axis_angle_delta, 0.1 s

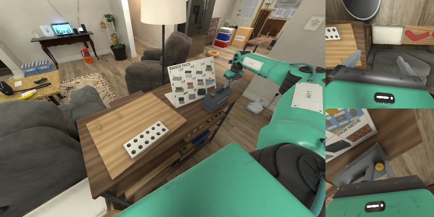R 528 -794 131, 0 0 -100, -29 -96 -1, 32. L 405 348 367, 0 0 -100, 0 100 0, 110. Base. Head -28 45. Camera 126 -39 601, 63 -33 -71, -46 -89 0

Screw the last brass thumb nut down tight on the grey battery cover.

right position: 0.1 0.0 -0.1; rotation: 0.00 0.00 1.00 27.5
left position: 0.0 0.0 0.0; rotation: -0.26 -0.97 -0.04 0.1
head: 0.1 0.0
